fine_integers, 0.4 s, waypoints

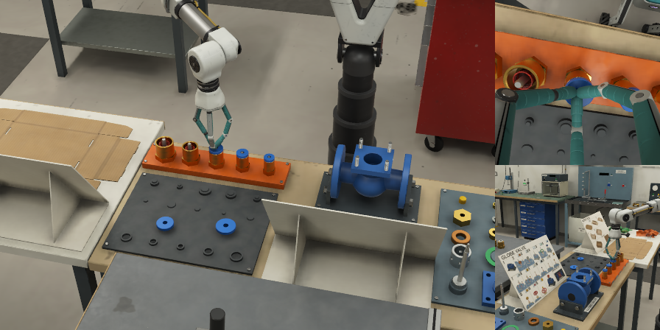R 410 -363 85, -1 4 -100, 34 94 3, 0, tips 0 -8 196, 5 2 196, -5 2 196. Base. Camera 2029 157 1445, -74 -19 -65, -24 97 -2
41002,-36286,8492,-5428,-30782,-553,0,0,-787,19625,488,216,19606,-481,193,19577,0,0,0

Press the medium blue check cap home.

41049,-36192,8451,-5415,-30785,-613,240,0,-1381,19911,1146,692,19928,-1142,673,19898,5,12,1
